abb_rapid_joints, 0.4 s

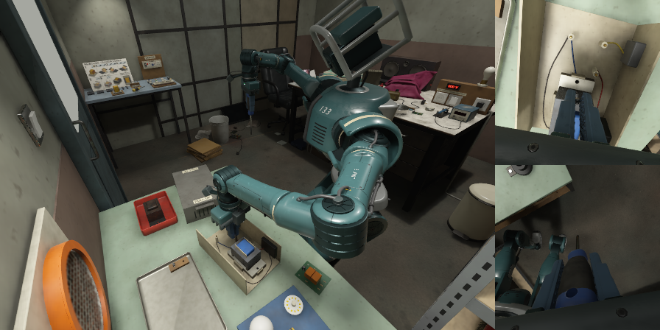R joints 120 60 -94 116 -67 102 -143, 369 -248 297, 0 1 -100, 36 -93 -1, 32. L joints 98 64 -109 112 -91 79 3, 413 296 93, -1 1 -100, -70 -71 0, 8. Torso joints 371. Base. Camera 335 763 662, 5 -83 -56, -100 -4 -3
T_ROB_R: MoveAbsJ [120.1,60.0,-94.3,116.1,-66.5,102.3,-142.8], vmax, fine, tool0;
T_ROB_R: g_MoveTo 31.9;
T_ROB_L: MoveAbsJ [98.4,63.9,-108.7,112.3,-90.8,78.9,3.2], vmax, fine, tool0;
T_ROB_L: g_MoveTo 7.5;
Set_torso [371.3];
Set_base [0.0,0.0,0.0];

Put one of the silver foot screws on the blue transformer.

T_ROB_R: g_MoveTo 0.0;
T_ROB_L: MoveAbsJ [96.9,63.6,-109.1,111.9,-92.0,77.3,3.6], vmax, fine, tool0;
T_ROB_L: g_MoveTo 0.3;
Set_base [0.0,-0.2,0.0];
